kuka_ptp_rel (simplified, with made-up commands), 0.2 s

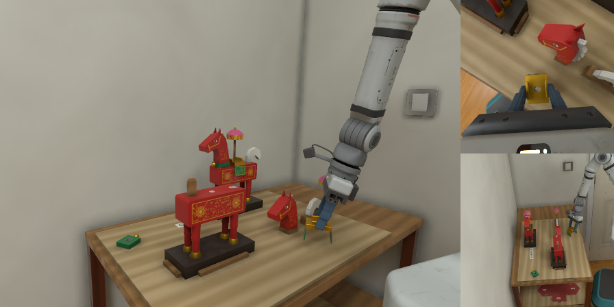R joints 0 27 138 75 15 -126, 451 52 902, 19 25 -95, 80 -60 0, 43. Torso joints 554. Camera -80 515 1177, 91 -38 -17, -38 -92 2

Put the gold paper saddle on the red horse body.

PTP_REL {A1 -1.98, A2 -6.42, A3 -0.13, A4 -18.50, A5 1.41, A6 24.65}
GRIP(42.8)
